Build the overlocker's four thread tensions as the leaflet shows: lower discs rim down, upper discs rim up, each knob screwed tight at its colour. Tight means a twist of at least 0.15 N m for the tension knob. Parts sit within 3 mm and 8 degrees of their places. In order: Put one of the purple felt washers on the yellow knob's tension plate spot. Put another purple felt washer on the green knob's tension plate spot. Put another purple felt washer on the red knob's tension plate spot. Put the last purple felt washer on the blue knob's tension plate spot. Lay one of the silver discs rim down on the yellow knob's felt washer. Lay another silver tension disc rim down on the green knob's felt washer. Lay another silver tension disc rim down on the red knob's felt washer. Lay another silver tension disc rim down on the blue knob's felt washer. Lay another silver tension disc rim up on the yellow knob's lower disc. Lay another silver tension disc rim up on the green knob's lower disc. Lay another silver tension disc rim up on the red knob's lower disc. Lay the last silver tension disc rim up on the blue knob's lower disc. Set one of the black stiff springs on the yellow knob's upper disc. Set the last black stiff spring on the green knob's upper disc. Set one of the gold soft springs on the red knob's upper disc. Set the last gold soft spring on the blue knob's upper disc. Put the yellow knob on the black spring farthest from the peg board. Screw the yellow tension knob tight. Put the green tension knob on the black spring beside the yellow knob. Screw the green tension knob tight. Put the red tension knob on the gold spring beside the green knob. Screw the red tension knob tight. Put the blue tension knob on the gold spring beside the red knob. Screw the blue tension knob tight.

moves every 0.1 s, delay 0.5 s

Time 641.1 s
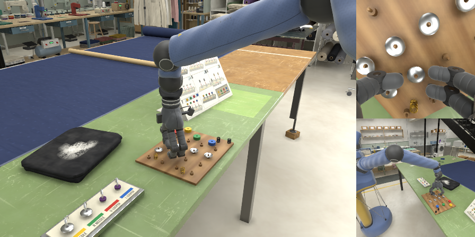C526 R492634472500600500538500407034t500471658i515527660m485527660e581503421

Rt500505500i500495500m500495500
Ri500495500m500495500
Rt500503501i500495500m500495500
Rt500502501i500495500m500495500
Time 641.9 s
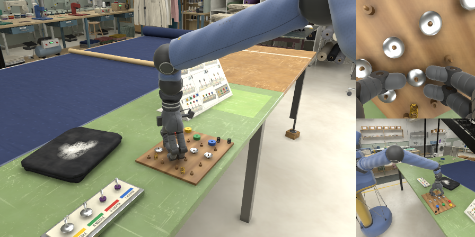C526 R493636472500600500538500408025t500475658i515523660m485522660e581504421

Rt500499500i500495500m500495500
Ri500494499m500494499
Ri500494499m500494499
Ri500494499m500494499
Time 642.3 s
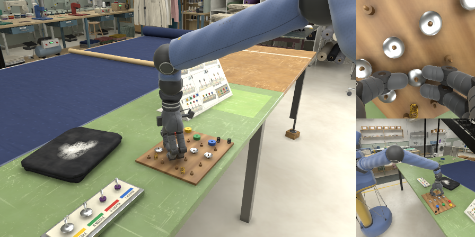C526 R493636472500600500538500408017t500478659i515518660m485517660e581504421

Ri500494499m500494499
Rt500504498i500498498m500498498
Rt500506497i500497497m500497497
Rt500506498
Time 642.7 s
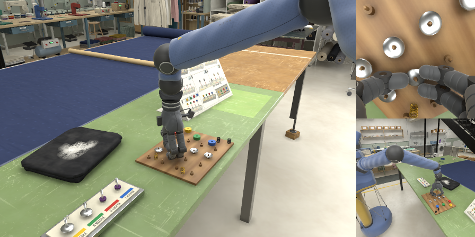C526 R493636472500600500538500408013t500478659i515514661m485514661e581504421

Rm500496498
hold
hold
hold
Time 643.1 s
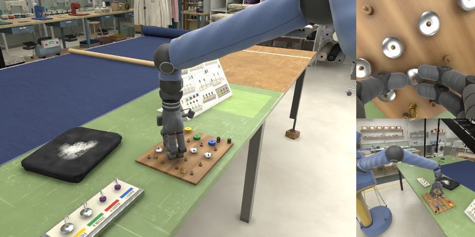C526 R493636472500600500538500408013t500477659i515513661m485513661e581504421

hold
R500495499
R500489499
R499477497500497500500
R496467493500494500500e499489496
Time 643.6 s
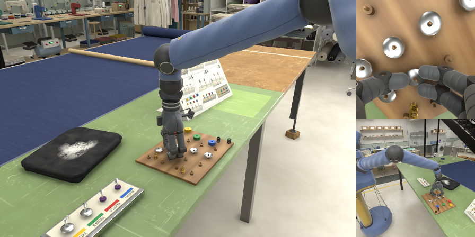C526 R493636472500600500538500408013t500479659i515513661m485514661e581504421

R489464482500492500500e495486494
R481468471500491500500e489484493
R473479462500490499500e482486493
R470490457500489499500
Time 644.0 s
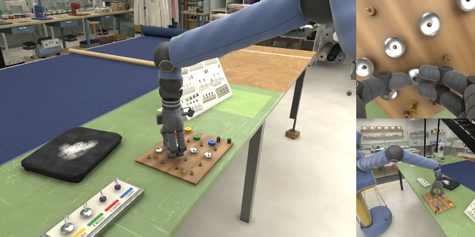C526 R493634472500600500538500408013t500479659i515513661m485514661e581503421

R469498455500489500500
R470498456499489500500
R470498456499489500500
R469498456499489501500
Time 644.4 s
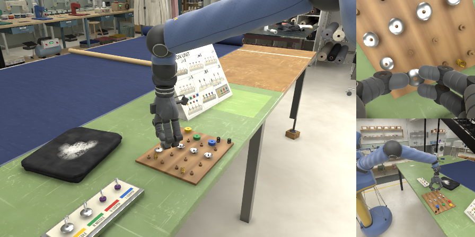C526 R486620464499600500550501413013t500479660i515513661m485514661e582496418

R469497455499489501500
R470498455500489500500e472497493
R470499456500489500500
R471500458499490501500
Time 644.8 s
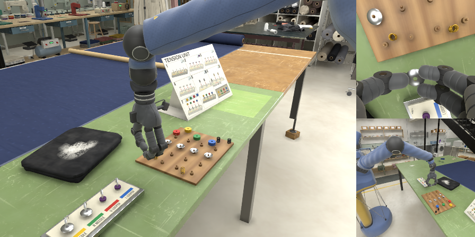C526 R473620445501600500563500422013t500479660i515513661m485513661e573491415

R473500462499490501500
R477501466499490501500
R484503475500491501500
R490503484500493501500
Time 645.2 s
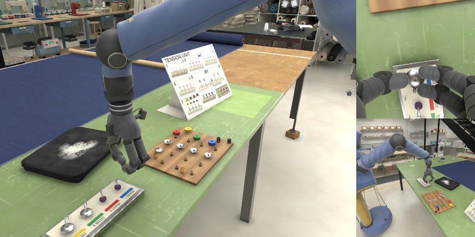C526 R460620426501600501575500434012t500479660i515513661m485513661e561487411

R496502492499496500500
hold
hold
R501498499500500501500
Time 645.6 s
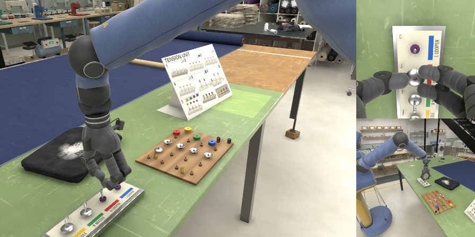C526 R449621411500600500584500446012t500479660i515513661m485513661e549484406

hold
hold
hold
R501500499
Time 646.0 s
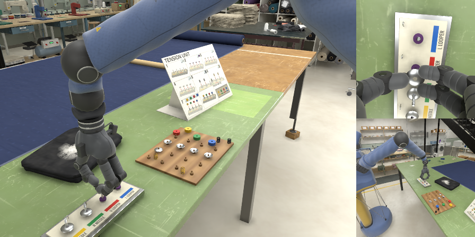C526 R447622408500600500587499450012t500479660i515513661m485513661e546484405

R502501499
R502502498
R501502498
R500503499
R500503499
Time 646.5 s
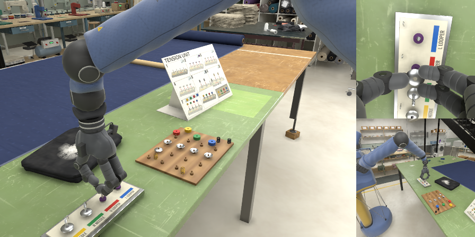C526 R447622408500600500587500450012t500479660i515513661m485513661e546484405

R501503499
R501503499
R501503499
R501503498
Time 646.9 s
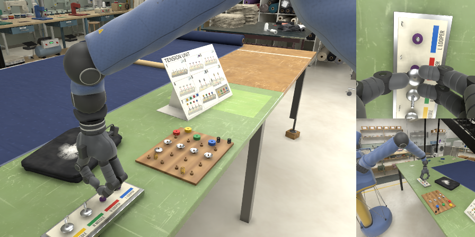C526 R448624408500600500587500450012t500479660i515513661m485513661e546485406

R501504498
R500504499
R500504499
R501503498
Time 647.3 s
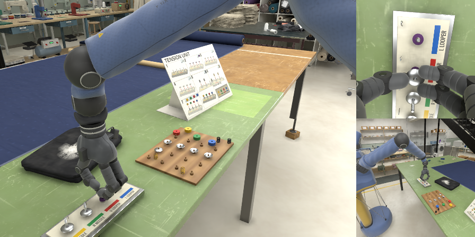C526 R448626408500600500587500450012t500479660i515513661m485513661e546486406

R501503498
R501503499
R500504499
R500504499
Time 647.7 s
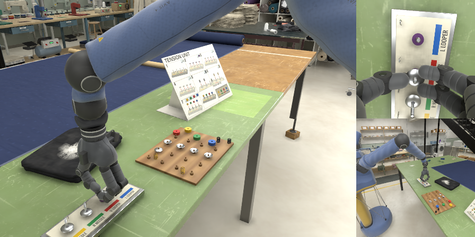C526 R448628408500600500587500450012t500479660i515513661m485513661e545487406

R500502499
R501501499
hold
hold
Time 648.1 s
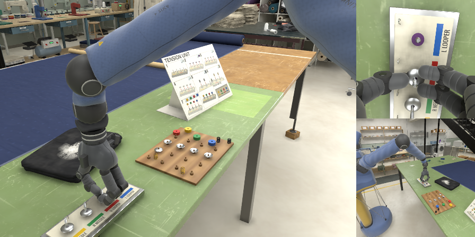C526 R448630408500600500587500450012t500479660i515513661m485513661e544488406

hold
hold
Rt500502498i500499499m500499499
Rt500497498i500507499m500507499
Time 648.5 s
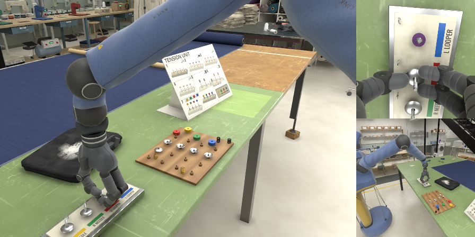C526 R447632408500600500587500450012t500479660i515513661m485513661e544489407

Rt500493500i500513499m500513499
Rt500492502i500514500m500514500
Rt500494500
hold
